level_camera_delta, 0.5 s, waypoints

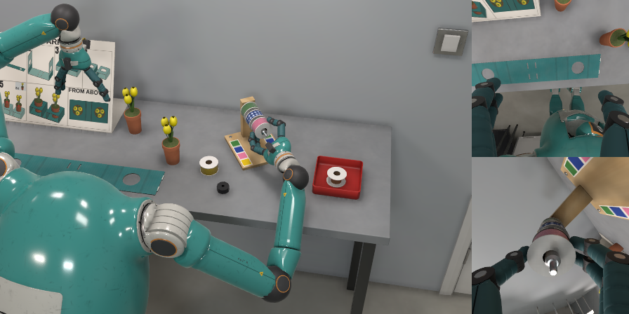R 57 1146 1419, -35 0 94, -66 71 -25, 49, tips 0 -33 145, 12 33 146, -12 33 146. L -457 983 1397, 0 100 0, 95 0 -32, 126, tips 0 75 145, 12 -74 147, -12 -74 147. Base. Camera 1272, -1 66 75, 100 2 0

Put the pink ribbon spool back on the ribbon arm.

R495500512500500500485t500515497i500488498m500487498 L500500500 B500500500
